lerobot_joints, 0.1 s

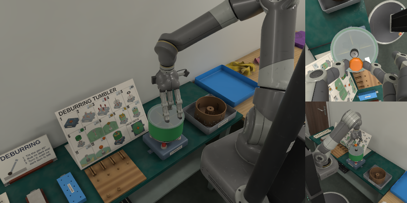R joints 46 34 70 122 -57 63 -137, 486 94 1081, 0 0 -100, -98 21 0, 29, tips 0 -28 175, 30 95 176, 0 25 177, -30 102 174. Torso joints 867. Base. Camera -245 574 1812, 67 -38 -64, -49 -87 -1
{"j1.pos": 45.9, "j2.pos": 33.9, "j3.pos": 70.5, "j4.pos": 121.6, "j5.pos": -57.4, "j6.pos": 62.8, "j7.pos": -136.9, "grip.pos": 19, "thumb_x.pos": 0.0, "thumb_y.pos": -27.5, "thumb_z.pos": 174.8, "index_x.pos": 30.3, "index_y.pos": 94.8, "index_z.pos": 175.9, "middle_x.pos": 0.0, "middle_y.pos": 24.6, "middle_z.pos": 177.0, "ring_x.pos": -30.3, "ring_y.pos": 101.8, "ring_z.pos": 174.1, "t1.pos": 867.1, "forward.pos": 0.0, "left.pos": 0.0, "turn_left.pos": 0.0}

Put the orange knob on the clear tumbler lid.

{"j1.pos": 46.0, "j2.pos": 34.1, "j3.pos": 69.7, "j4.pos": 121.4, "j5.pos": -57.9, "j6.pos": 62.8, "j7.pos": -137.5, "grip.pos": 9, "thumb_x.pos": 0.0, "thumb_y.pos": -3.2, "thumb_z.pos": 165.5, "index_x.pos": 30.3, "index_y.pos": 94.7, "index_z.pos": 176.0, "middle_x.pos": 0.0, "middle_y.pos": -12.5, "middle_z.pos": 159.6, "ring_x.pos": -30.3, "ring_y.pos": 107.6, "ring_z.pos": 169.6, "t1.pos": 866.8, "forward.pos": 0.0, "left.pos": 0.0, "turn_left.pos": 0.0}
